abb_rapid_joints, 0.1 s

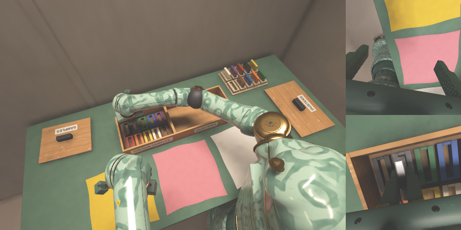R joints 78 41 -54 74 98 -128 132, 621 -387 74, 11 -23 -97, -91 -42 0, 12. L joints 133 4 -102 81 156 -105 105, 475 -32 256, 0 0 -100, 0 -100 0, 110. Torso joints 248. Base. Camera 356 78 870, 8 -54 -84, -99 -9 -4
T_ROB_R: MoveAbsJ [78.2,41.2,-54.1,73.6,97.8,-128.5,131.7], vmax, fine, tool0;
T_ROB_R: g_MoveTo 11.7;
T_ROB_L: MoveAbsJ [133.3,4.1,-102.0,80.7,155.8,-105.2,105.4], vmax, fine, tool0;
T_ROB_L: g_MoveTo 110.0;
Set_torso [248.0];
Set_base [0.0,0.0,0.0];

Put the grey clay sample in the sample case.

T_ROB_R: MoveAbsJ [77.3,41.3,-54.0,73.7,96.8,-127.4,131.2], vmax, fine, tool0;
T_ROB_R: g_MoveTo 8.9;
